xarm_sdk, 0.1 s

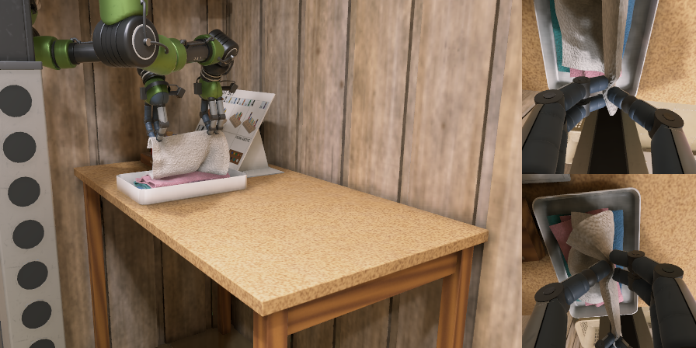R 419 -48 976, 3 -2 -100, -15 -99 1, 0, tips 0 -7 142, 12 9 145, -12 9 145. L 260 -23 967, 2 2 -100, -15 -99 -2, 0, tips 0 7 141, 12 -9 145, -12 -9 144. Base. Camera -425 -1172 1167, 66 72 -22, 74 -68 1
right.set_servo_cartesian([419.0, -48.3, 975.7, 179.3, -1.6, -8.6])
right.set_gripper_position(0)
right.move_thumb(0.0, -7.0, 142.1)
right.move_index(11.5, 8.9, 144.6)
right.move_middle(-11.5, 9.2, 144.9)
left.set_servo_cartesian([260.3, -22.6, 966.7, -178.9, -1.2, -8.6])
left.set_gripper_position(0)
left.move_thumb(0.0, 6.6, 141.3)
left.move_index(11.5, -9.0, 144.5)
left.move_middle(-11.5, -8.9, 144.3)
base.move(0.0, 0.0, 0.0)

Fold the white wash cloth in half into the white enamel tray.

right.set_servo_cartesian([419.5, -49.0, 972.1, 179.3, -1.7, -8.6])
right.move_thumb(0.0, 10.3, 132.8)
right.move_index(11.5, -5.8, 138.0)
right.move_middle(-11.5, -5.9, 137.4)
left.set_servo_cartesian([259.9, -23.7, 963.6, -179.0, -1.2, -8.6])
left.move_thumb(0.0, -9.3, 132.9)
left.move_index(11.5, 5.8, 138.3)
left.move_middle(-11.5, 5.9, 137.3)
base.move(0.0, 0.1, 0.0)
